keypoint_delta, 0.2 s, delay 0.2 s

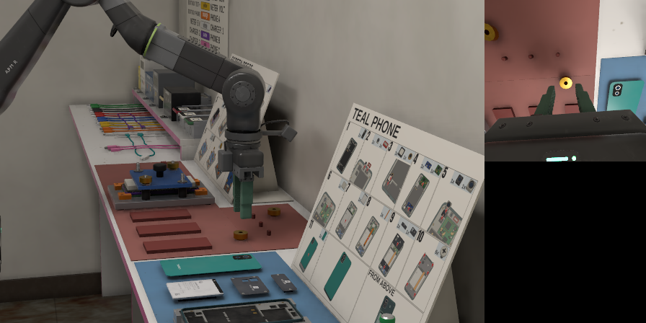R 7 438 1460, 0 100 0, 28 0 -96, 36. Base. Camera 498, 0 23 97, 100 -1 0

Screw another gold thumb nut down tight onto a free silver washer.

R499503500500501501500501500 B500500500
